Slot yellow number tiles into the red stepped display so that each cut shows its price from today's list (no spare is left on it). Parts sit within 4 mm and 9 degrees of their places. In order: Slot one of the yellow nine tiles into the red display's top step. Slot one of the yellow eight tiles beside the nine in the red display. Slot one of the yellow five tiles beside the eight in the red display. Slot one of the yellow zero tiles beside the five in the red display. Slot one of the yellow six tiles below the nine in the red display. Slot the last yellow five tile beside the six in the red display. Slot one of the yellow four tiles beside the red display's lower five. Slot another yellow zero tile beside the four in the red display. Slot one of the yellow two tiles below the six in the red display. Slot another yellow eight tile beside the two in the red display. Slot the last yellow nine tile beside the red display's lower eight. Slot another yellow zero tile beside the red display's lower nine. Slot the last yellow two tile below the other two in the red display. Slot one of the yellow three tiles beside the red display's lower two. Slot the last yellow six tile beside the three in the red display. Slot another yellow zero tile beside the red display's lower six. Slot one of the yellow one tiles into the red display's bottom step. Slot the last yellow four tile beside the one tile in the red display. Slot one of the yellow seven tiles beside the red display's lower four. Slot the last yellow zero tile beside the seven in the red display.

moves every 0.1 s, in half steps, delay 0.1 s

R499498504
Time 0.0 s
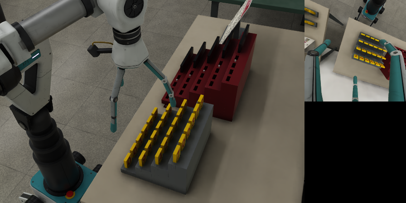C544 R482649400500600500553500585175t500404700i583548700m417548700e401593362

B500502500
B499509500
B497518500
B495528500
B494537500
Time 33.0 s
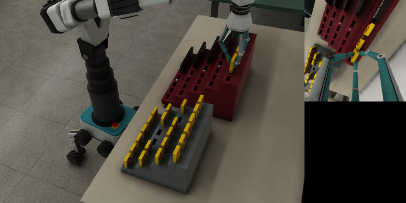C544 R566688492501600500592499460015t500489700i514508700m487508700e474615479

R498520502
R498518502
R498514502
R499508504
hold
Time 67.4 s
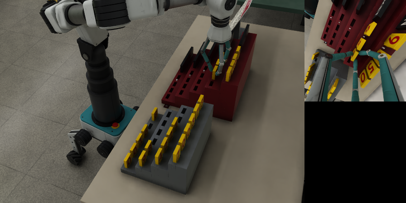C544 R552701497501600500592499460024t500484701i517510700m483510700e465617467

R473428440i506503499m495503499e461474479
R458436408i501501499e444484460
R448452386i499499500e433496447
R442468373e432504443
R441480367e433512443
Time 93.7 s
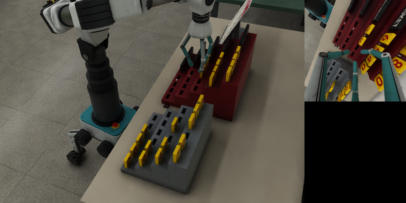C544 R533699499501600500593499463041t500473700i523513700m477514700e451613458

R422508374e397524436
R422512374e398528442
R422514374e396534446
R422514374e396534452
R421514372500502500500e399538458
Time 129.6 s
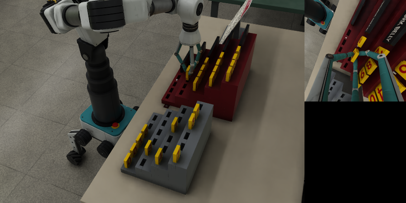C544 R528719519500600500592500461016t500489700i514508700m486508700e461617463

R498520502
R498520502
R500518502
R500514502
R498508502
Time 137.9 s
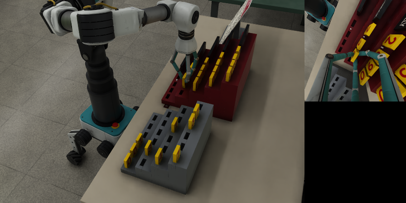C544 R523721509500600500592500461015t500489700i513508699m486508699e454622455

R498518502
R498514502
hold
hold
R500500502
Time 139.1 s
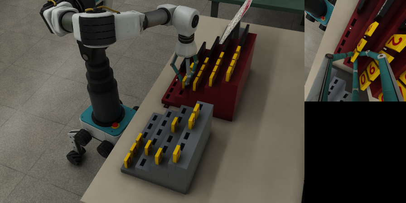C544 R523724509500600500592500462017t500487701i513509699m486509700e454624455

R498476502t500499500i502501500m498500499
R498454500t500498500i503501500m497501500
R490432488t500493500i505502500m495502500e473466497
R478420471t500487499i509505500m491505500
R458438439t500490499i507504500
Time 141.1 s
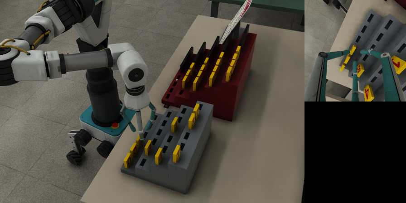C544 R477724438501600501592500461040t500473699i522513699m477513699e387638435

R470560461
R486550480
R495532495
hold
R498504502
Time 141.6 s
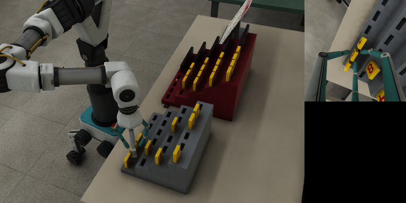C544 R472734430500600500592500461040t500473699i522513699m477513699e382644435

hold
hold
Rt500503502i496498501m504498501
hold
Rt500504501i495497500m505497500
Rt500507499i494496499m506497499
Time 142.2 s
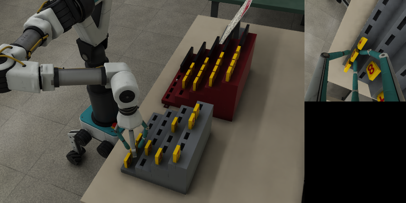C544 R472735430500600500592500461033t500476701i519511700m480511700e382644435

Rt500507499m506497499
Rt500506500
Rt500506500
Rt500506499
Rt500508498
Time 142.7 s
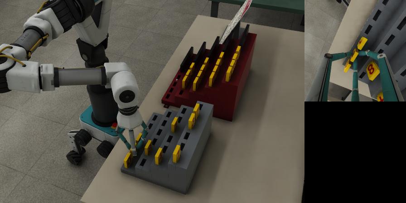C544 R472735430500600500592500461017t500486701i514508699m487508699e382644435

Rt500509497i499499500m500498500
Rt500509497
Rt500509497i498496500m500495500
Rt500508498i498493500m500493500
Ri498491499m501492499
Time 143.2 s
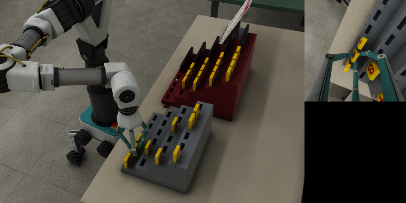C544 R472735430500600500592500461016t500490700i513510700m486510700e382644435

R500490502m502491499
R500480502
R500458502
R499434504e495482505
R502406510e497472505
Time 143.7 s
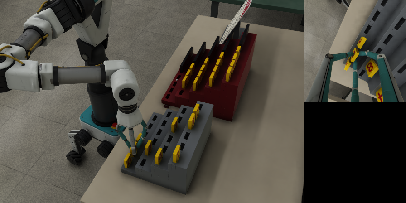C544 R472731430501600500592499461016t500488701i513508700m486507700e381644435

R507382517e503460506
R523378536e519460503
R543394565500500502500e541452501
R560428593e563452498
R574464614e583452499
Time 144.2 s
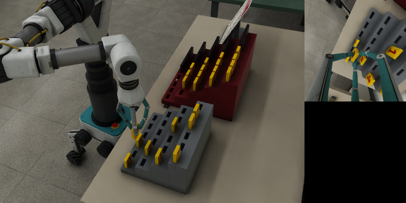C544 R476711436501600500592499461016t500488701i513508700m486507700e383637436

R580490623e594456501
R581506629e605462505
R583510629e607466509
R583510631e612470514
R583510631e613470520
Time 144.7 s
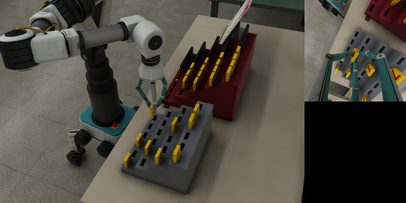C544 R493709460499600499592500461015t500488701i513508700m486507700e403627437

R583512631e621472528
R585512629e620474535
R583512629
R578514622
R569518609
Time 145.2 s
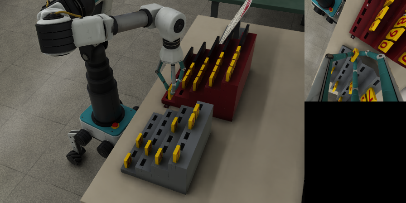C544 R510712485499600499592500461015t500488701i513508700m486507700e428620443

R555526585
R537532558e557512524
R521530535e533512512
hold
hold
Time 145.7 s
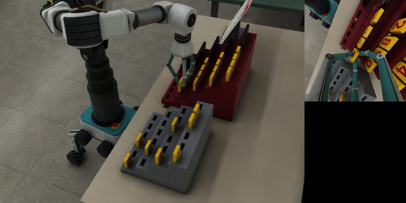C544 R519718499499600500592501461015t500488701i513508700m486507700e445621450

hold
hold
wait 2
R498502502499498496500
R498508502497496494500
R498514502
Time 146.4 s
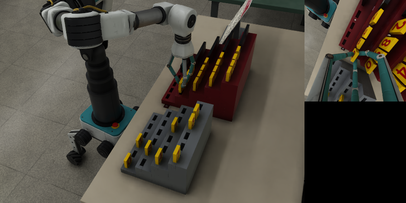C544 R519718500500600500592500461015t500488701i513508700m486507700e446621450

R498518502
R498520502
R500518502
R500516502
R500514502
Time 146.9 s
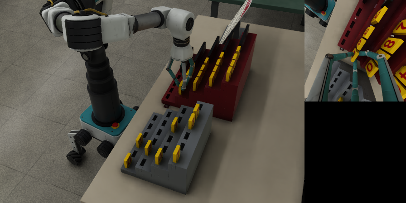C544 R519722499502600499593498462015t500488701i513508700m486507700e446623450

hold
R498504502
hold
hold
hold
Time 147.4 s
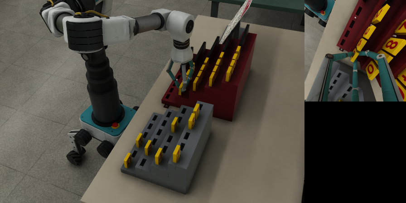C544 R519724499502600499593497462015t500488701i513508700m486507700e446624449

R500500502t500503499i500500499m500500499
Rt500501500i500500499m500500499
R500498502t500499500i501500500m499500500
R498492502t500499500
R498476502t500498500i502500501m498500501
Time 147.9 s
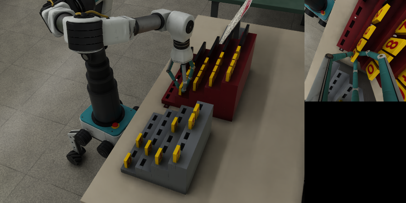C544 R519724499502600499593498462018t500486701i514509700m486509700e446624449

R498460498i503501500m497501500
R496444480t500494499i505502500m495502500e473476495
R492436455t500490499i508504499m492504499e457476488
R488432423t500490499i507504499m493504499e439480479
R483436399500502502500i503502499m497502499e430490472
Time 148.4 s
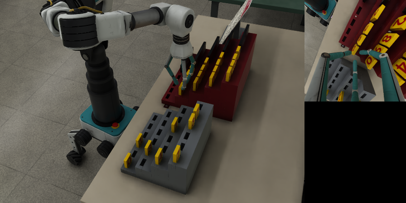C544 R519716495502600499593497462035t500477700i521512700m479512700e443621449

R481442386e427498471
R479446378501502504500e432506472
R479450376e436508475
R479452376e441510478
R479458374e448506483
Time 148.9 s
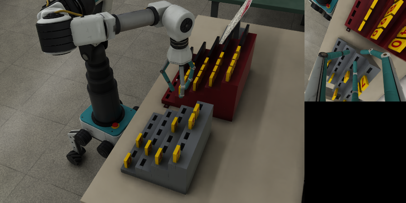C544 R515705471501600500592499461040t500473700i523513699m477513699e429620443

R478466372
R479492374498502502500
R480522384
R483550410
R489564441
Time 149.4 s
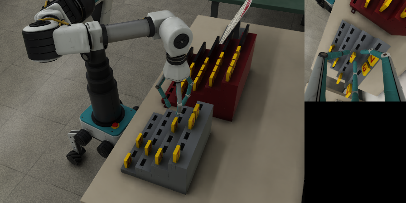C544 R511703446500600500592500461040t500473700i523513699m477513699e419623440

R495562471e494528491
R498550488
R500530498
hold
R499502504
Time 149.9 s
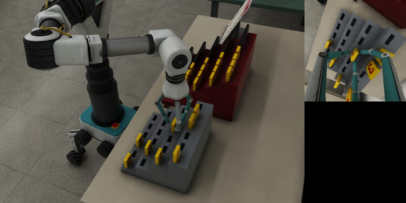C544 R510713440500600500592500461040t500473700i523513699m477513699e418628438

hold
hold
Rt500503502i496498501m504498501
hold
Rt500504501i496497501m505498501
Rt500507500i495496500m506497500
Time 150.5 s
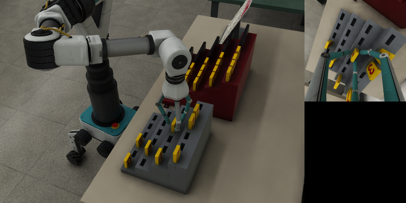C544 R510714440500600500592500461033t500476701i520512700m480511700e418628438

Rt500507499i494496499m506497499
Rt500507499
Rt500507499
Rt500507499
Rt500507498
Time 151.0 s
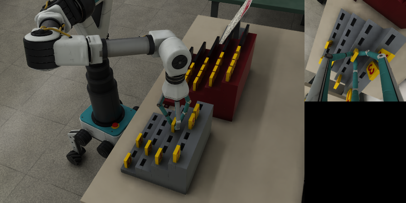C544 R510714440500600500592500461017t500487701i514508699m487509700e418628438

Rt500508498m500498500
Rt500509497i499498500m500496500
Rt500509497i499496500m500494499
Rt500509497i499493500m501492499
Ri499492499m502491498
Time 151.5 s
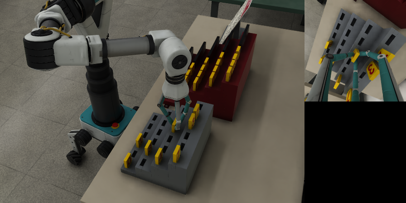C544 R510714440500600500592500461016t500490700i513510700m486509700e418628438

R498490502
R498480502
R499458506
R500436512
R502420534
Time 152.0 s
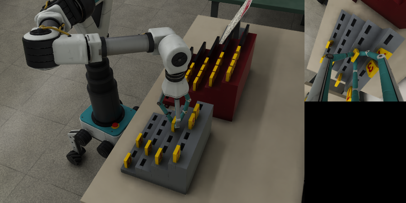C544 R510710440500600500592500461016t500489700i513509700m486508700e418628438

R507416568e509460515
R509430604e517460517
R510454632e526462520
R511482646e536470520
R512506650e544478520
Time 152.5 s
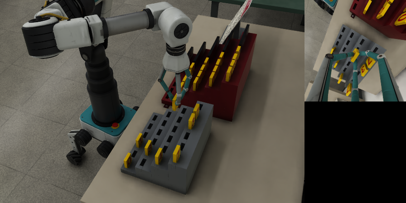C544 R511697457500600499592500461016t500489700i513509700m486508700e420620441

R512516652e551482521
R512524654e560484526
R512528652e567484530
R512530652e569484534
R512530652e576488539
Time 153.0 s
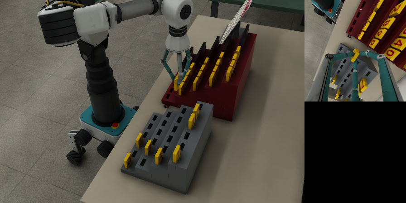C544 R514701487500600499592500461016t500489700i513509700m486508700e431615446

R512530652e581492544
R512532650502500500500e584494549
R511540648e588498555
R510550643e593506562
R511566636e591516560
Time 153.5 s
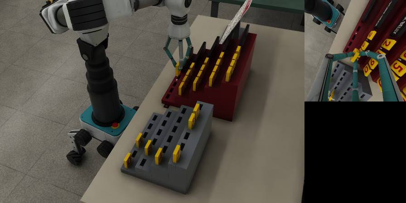C544 R517708516500600499592500460016t500489700i513509700m486508700e449612457

R508578619e586528557
R507586592e574538545
R503580560e552540527
R500570535e535538514
R499548516
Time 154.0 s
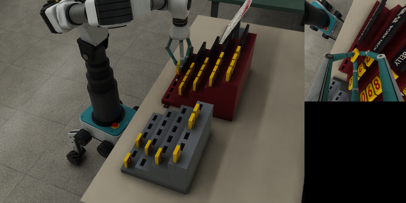C544 R518724536500600499592500461016t500489700i513509700m486508700e466617468

R499528508
hold
hold
hold
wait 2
R498504502500498498500
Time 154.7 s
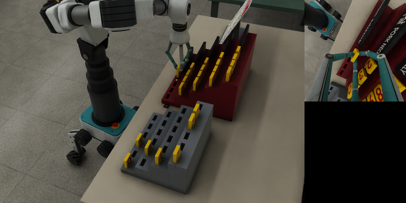C544 R518729537500600500592500461016t500489700i513509700m486508700e469620469

R499508504500496498500
R499516504
R501518504
R500520502
R500518502
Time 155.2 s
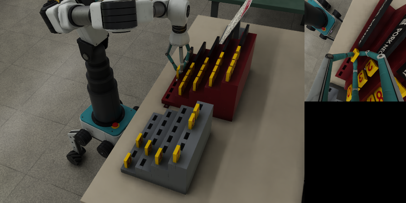C544 R518732537501600500593499462016t500489700i513509700m486508700e469621469

R498518502
R498514502
R498510502
hold
hold
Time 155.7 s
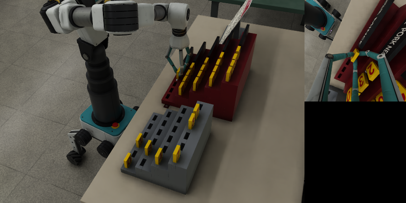C544 R518735537501600500593499462015t500489700i513509700m486508700e470624469

hold
R500500502t500501500i500499500m501500500
Rt500501500i500500501m500500501
Rt500499500i501500500m499500500
R500494502i502500500m498500500
R498476502t500498499i503501499m497501499
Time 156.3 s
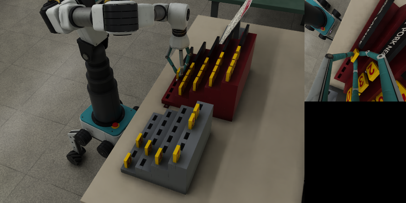C544 R518735537501600500593499462018t500487701i513510701m486509700e470624469

R498456498t500498500i503501500m497501500
R495434483t500490500i507503500m493503500e469462487
R493422461t500488500i508504500m491505500
R486418427t500491499i505502499m495503499
R479422400m499501499
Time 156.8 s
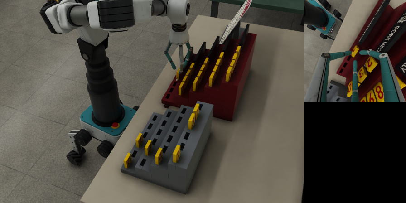C544 R518727535501600500593499462036t500477700i521513700m478513700e466619467

R476434380m501499500
R475444368e395490430
R475454364e396500434
R474460362e398502442
R474464362e398508446
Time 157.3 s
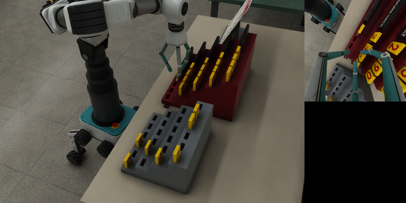C544 R514714511501600500593499462040t500473699i523513699m477513699e447615454

R474464362
R474464360
R474466360498502502500
R474466360e417518469
R474466360e424516475
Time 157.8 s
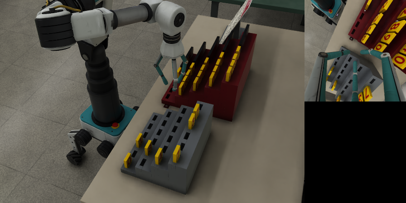C544 R509707483501600501593499462040t500473699i523513699m477513699e427618444

R474464360e433516480
R474466360e437520481
R474466360e448518485
R474466360498502500500e455518488
R474466360e464516490
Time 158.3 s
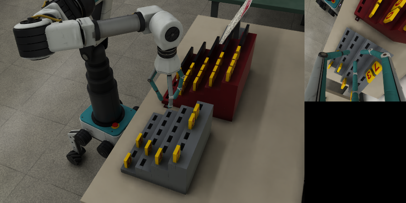C544 R504701454500600501592500461040t500473699i523513699m477513699e413621439

R474470360e470518491
R472480361e482520491
R472496361e490522492
R475524368e499524492
R478550380
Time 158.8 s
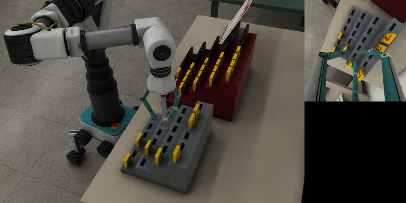C544 R499696425500600501592500461040t500473699i523513699m477513699e407624438

R482572412
R487580441
R493572471
R498554488
R500532498
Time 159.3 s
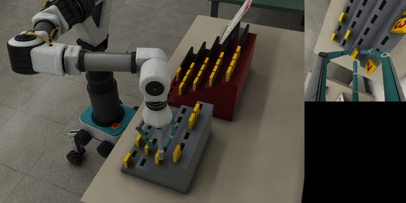C544 R496709407500600500592500461040t500473699i523513699m477513699e408631436

hold
hold
R499498504
hold
hold
Rt500503502i496497501m505498501
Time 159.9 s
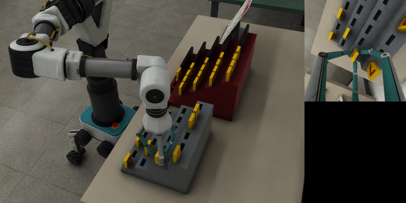C544 R496714407500600500592500461040t500473699i523513699m477513699e408632435

hold
Rt500504501i495497500m505497500
Rt500506499i494497499m506496499
Rt500507499
Rt500506500
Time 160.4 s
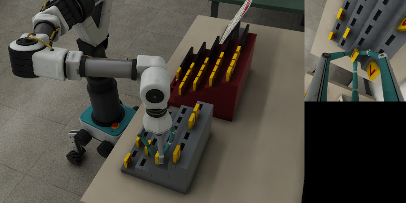C544 R496714407500600500592500461024t500480701i515509699m485509700e408632435

Rt500506500
Rt500506499
Rt500507498
Rt500508498i499498500
hold
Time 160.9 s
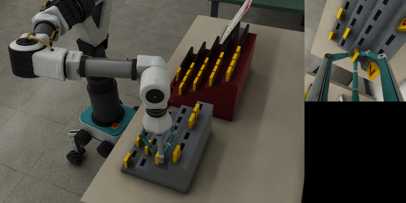C544 R496714407500600500592500461017t500488700i514509699m486509699e408632435

Rt500507498i498495500m501497500
Rt500508498i498493500m501495500
Ri499492500m502493500
R498490502i499492499m502491499
R498480502
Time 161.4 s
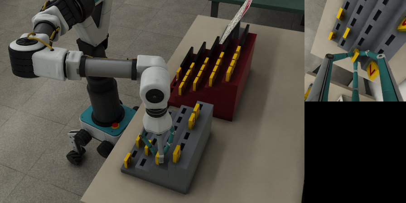C544 R496714407500600500592500461016t500489701i514508701m487509700e407632435

R499458504
R499436508e501478506
R503416526e499470508
R508406555e500458512
R513416591
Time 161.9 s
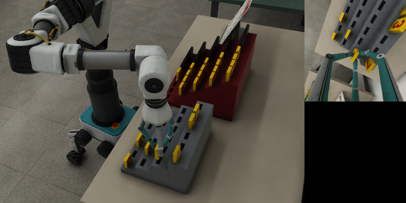C544 R496704408500600500592500461016t500488701i514508701m487508700e407629436

R516440619
R519472637
R521498645e509488504
R521516647e517488505
R520526649e523488506
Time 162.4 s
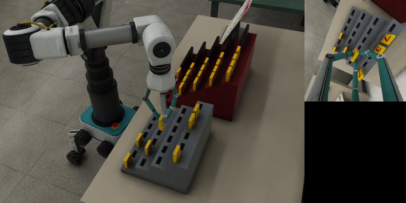C544 R500695432500600499592499461016t500488701i514508701m487508700e407623438

R519532647e532490506
R519534647e540490509
R521534645e547490510
R521534647e556486514
R521532647
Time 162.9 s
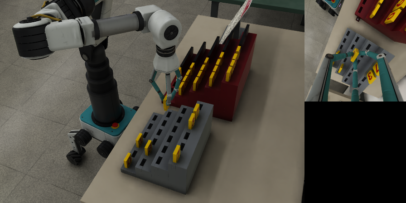C544 R504702461500600499592500461016t500488701i514508701m487508700e414620440

R519534647
R521534645
R519534645e581490530
R519536645e588490536
R519536645e594490544
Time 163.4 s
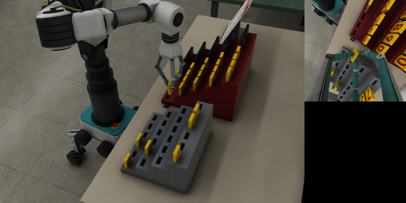C544 R508709490500600499592500461016t500488701i514508701m487508700e429617445

R520542643e596496547
R520550641
R518558627
R514564607
R510564577
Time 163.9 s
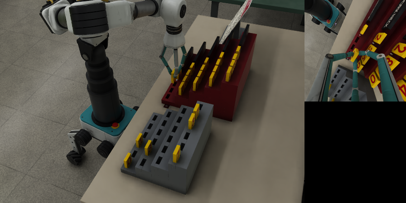C544 R512719517500600499592500461016t500488701i514508701m487508700e450616455

R505558550
R501542526
R500524512
hold
hold
